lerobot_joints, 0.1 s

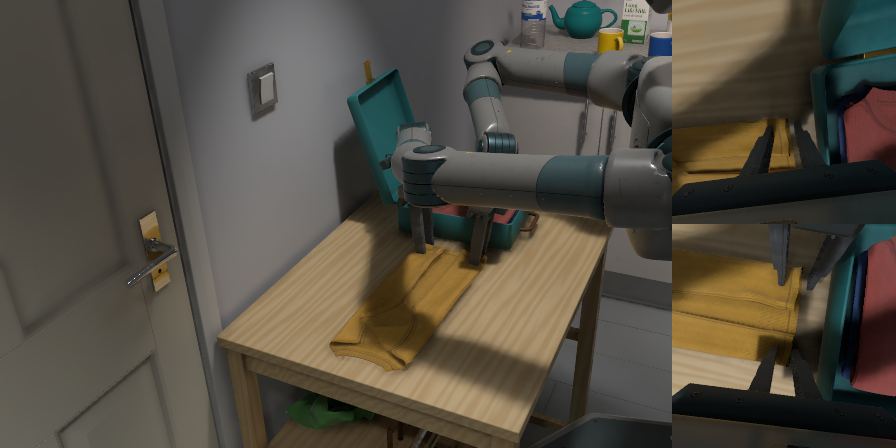R joints 88 40 -113 141 -119 75 121, 409 -161 15, 14 5 -99, -26 -96 -8, 27. L joints 83 -15 -99 65 91 -87 -114, 535 -197 15, -10 10 -99, -26 -96 -8, 37. Torso joints 632. Base. Camera 311 1248 858, 26 -85 -47, -96 -25 -7
{"right_j1.pos": 88.4, "right_j2.pos": 40.3, "right_j3.pos": -113.2, "right_j4.pos": 140.8, "right_j5.pos": -118.7, "right_j6.pos": 75.4, "right_j7.pos": 120.7, "right_grip.pos": 21, "left_j1.pos": 82.7, "left_j2.pos": -14.6, "left_j3.pos": -99.0, "left_j4.pos": 65.4, "left_j5.pos": 90.9, "left_j6.pos": -87.2, "left_j7.pos": -114.3, "left_grip.pos": 29, "t1.pos": 632.5, "forward.pos": 0.0, "left.pos": 0.0, "turn_left.pos": 0.0}

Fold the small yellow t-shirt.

{"right_j1.pos": 88.0, "right_j2.pos": 39.8, "right_j3.pos": -113.1, "right_j4.pos": 140.5, "right_j5.pos": -118.9, "right_j6.pos": 75.3, "right_j7.pos": 120.9, "right_grip.pos": 18, "left_j1.pos": 82.5, "left_j2.pos": -14.3, "left_j3.pos": -99.2, "left_j4.pos": 65.5, "left_j5.pos": 90.8, "left_j6.pos": -87.3, "left_j7.pos": -114.5, "left_grip.pos": 26, "t1.pos": 632.0, "forward.pos": 0.2, "left.pos": 0.2, "turn_left.pos": 0.0}
